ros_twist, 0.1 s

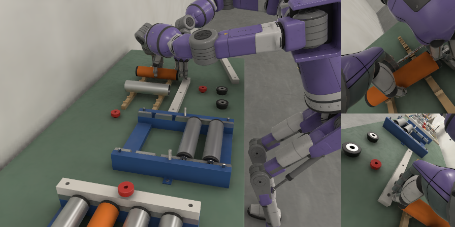R 488 -38 846, 0 0 -100, -4 100 0, 5, tips 15 34 125, 24 54 126, 7 54 125, -10 43 56. L 609 -44 846, 1 0 -100, 3 100 0, 42, tips 15 -17 125, 21 -74 125, 4 -74 125, -13 -74 121. Base. Camera 304 1131 1345, 18 -84 -51, -98 -21 1

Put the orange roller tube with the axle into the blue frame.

right_twist: {linear: {x: 0.019, y: 0.000, z: -0.001}, angular: {x: 0.00, y: 0.00, z: 0.00}}
right_gripper: {position: 0.000}
right_thumb: {thumb_x: 0.000, thumb_y: 0.000, thumb_z: 0.000}
right_index: {index_x: 0.000, index_y: 0.000, index_z: 0.000}
right_middle: {middle_x: 0.000, middle_y: 0.000, middle_z: 0.000}
right_ring: {ring_x: 0.000, ring_y: 0.000, ring_z: 0.000}
left_twist: {linear: {x: 0.000, y: 0.000, z: 0.000}, angular: {x: 0.00, y: 0.00, z: 0.00}}
left_gripper: {position: 0.027}
left_thumb: {thumb_x: 0.000, thumb_y: 0.000, thumb_z: 0.000}
left_index: {index_x: 0.000, index_y: 0.000, index_z: 0.000}
left_middle: {middle_x: 0.000, middle_y: 0.000, middle_z: 0.000}
left_ring: {ring_x: 0.000, ring_y: 0.000, ring_z: 0.000}
cmd_vel: {linear: {x: 0.000, y: 0.000}, angular: {z: 0.00}}
